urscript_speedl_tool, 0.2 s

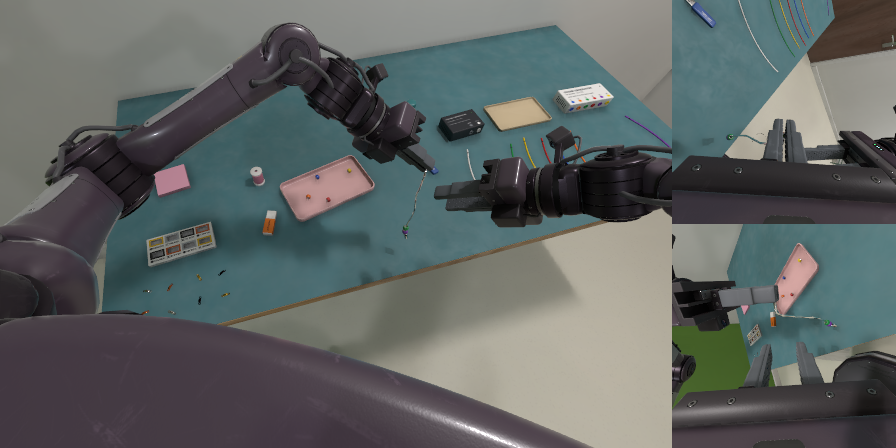R 178 440 311, -69 63 36, 66 75 -5, 30. L 153 447 391, 76 64 -10, 57 -74 -36, 3. Camera 1475, 0 86 51, 100 0 0

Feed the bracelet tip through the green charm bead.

speedl(in_tool([-0.087, 0.041, -0.119, 0.00, 0.00, 0.00]), a=5) # right
rq_move(186) # right
speedl(in_tool([0.010, -0.044, -0.055, 0.25, -0.01, 0.14]), a=5) # left
rq_move(255) # left
